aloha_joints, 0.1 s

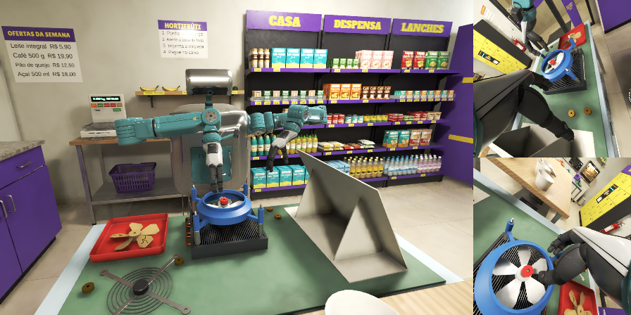R joints 109 17 -84 102 62 -97 95, 541 -22 984, -2 6 -100, 98 -21 -3, 48, tips 15 16 124, 23 77 125, 6 82 125. L joints 136 78 -109 130 107 -59 -5, 418 235 995, 1 0 -100, -57 82 0, 96, tips 15 12 123, 24 -106 124, 6 -106 126. Torso joints 212. Base. Camera 1263 -117 1291, -94 20 -28, 21 98 -1
[2.367, 1.355, -1.897, 2.263, 1.864, -1.032, -0.079, 1.00, 0.015, 0.012, 0.123, 0.024, -0.106, 0.124, 0.006, -0.106, 0.126, 1.905, 0.294, -1.473, 1.779, 1.088, -1.691, 1.655, 0.50, 0.015, 0.016, 0.124, 0.023, 0.077, 0.125, 0.006, 0.082, 0.125, 0.212, 0.000, 0.000, 0.000]

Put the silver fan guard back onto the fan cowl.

[2.372, 1.355, -1.893, 2.263, 1.868, -1.037, -0.078, 1.00, 0.015, 0.012, 0.123, 0.024, -0.106, 0.125, 0.006, -0.107, 0.126, 1.910, 0.393, -1.484, 1.739, 1.087, -1.609, 1.522, 0.53, 0.015, 0.014, 0.124, 0.024, 0.080, 0.125, 0.006, 0.080, 0.125, 0.211, 0.000, 0.000, 0.000]
